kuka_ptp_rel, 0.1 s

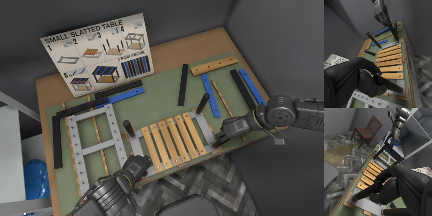R joints 99 61 -118 112 114 -40 -47, 441 -181 200, -1 -1 -100, 16 99 -1, 26, tips 12 19 105, 20 58 106, 5 58 105, -9 34 52, -19 34 47. L joints 104 56 -126 123 68 -31 25, 440 137 200, -2 1 -100, -61 79 2, 27, tips 13 -20 104, 20 -59 105, 5 -59 105, -8 -34 54, -19 -34 48. Torso joints 852. Base. Camera 380 102 847, 35 -15 -92, -35 -94 2

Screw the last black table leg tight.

R: PTP_REL {A1 -1.81, A2 -2.84, A3 2.30, A4 -4.24, A5 2.95, A6 -7.71, A7 -10.86}
R: GRIP(25.4)
R: SET_little({little_x 0.2, little_y 0.3, little_z 1.2})
L: PTP_REL {A1 -3.13, A2 -1.55, A3 3.17, A4 2.06, A5 -6.20, A6 -9.62, A7 14.50}
L: GRIP(26.9)
